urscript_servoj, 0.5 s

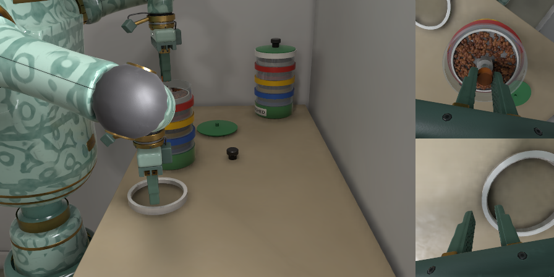R joints 86 31 -113 128 -141 89 -111, 305 -109 872, 0 -1 -100, -12 99 -1, 30. L joints 105 45 -90 136 135 -110 141, 321 156 1066, 0 0 -100, -25 97 0, 21. Torso joints 352. Base. Camera 432 -853 1324, -1 92 -40, 100 -1 -4
servoj([1.5048, 0.5464, -1.9677, 2.2298, -2.4583, 1.5472, -1.9452]) # right
rq_move(185) # right
servoj([1.8365, 0.7927, -1.5633, 2.3772, 2.3503, -1.9186, 2.4621]) # left
rq_move(206) # left
set_torso([0.352])
set_base([0.000, 0.000, 0.0000])

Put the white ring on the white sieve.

servoj([1.4420, 0.5266, -1.9993, 2.1382, -2.4926, 1.4852, -1.9574]) # right
rq_move(238) # right
servoj([1.7690, 0.7950, -1.5889, 2.3907, 2.2509, -1.8925, 2.4584]) # left
rq_move(255) # left
